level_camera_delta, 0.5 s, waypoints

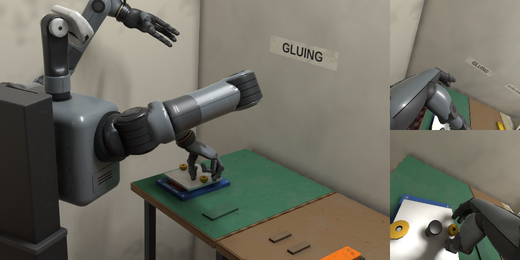R 51 811 1686, 1 100 -1, 99 -1 11, 50, tips 17 14 124, 27 80 125, 6 80 125, -13 40 66. L -91 389 1864, 68 39 -62, -56 -29 -78, 96, tips 17 13 122, 29 -106 123, 6 -107 125, -18 -107 121. Camera 866, 1 36 93, 100 -3 0

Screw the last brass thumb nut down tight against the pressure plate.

R500501500500501501491t500505500i500495500m500495500r500500500 L500500501500500500500
